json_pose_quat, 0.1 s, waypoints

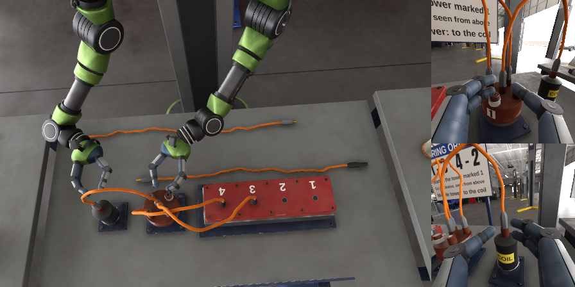R 499 -327 159, 97 26 2, 26 -97 -1, 26, tips 0 -22 145, 12 21 147, -12 21 146. L 500 -128 150, 94 -34 -8, -35 -94 -6, 25, tips 0 22 145, 12 -21 147, -12 -20 147. Base. Camera 780 28 1040, -41 0 -91, 6 100 -3
{"right": {"position": [0.499, -0.327, 0.159], "rotation": [0.095, -0.693, -0.089, -0.709], "gripper": 0.026, "thumb": [0.000, -0.022, 0.145], "index": [0.012, 0.021, 0.147], "middle": [-0.012, 0.021, 0.146]}, "left": {"position": [0.500, -0.128, 0.150], "rotation": [0.098, 0.720, -0.148, 0.671], "gripper": 0.025, "thumb": [0.000, 0.022, 0.145], "index": [0.012, -0.021, 0.147], "middle": [-0.012, -0.020, 0.147]}, "base": [0.000, 0.000, 0.000]}

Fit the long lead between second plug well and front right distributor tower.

{"right": {"position": [0.498, -0.327, 0.160], "rotation": [0.094, -0.695, -0.090, -0.707], "gripper": 0.024, "thumb": [0.000, -0.021, 0.145], "middle": [-0.012, 0.021, 0.147]}, "left": {"rotation": [0.097, 0.721, -0.151, 0.669], "thumb": [0.000, 0.021, 0.146]}, "base": [0.000, -0.001, 0.001]}
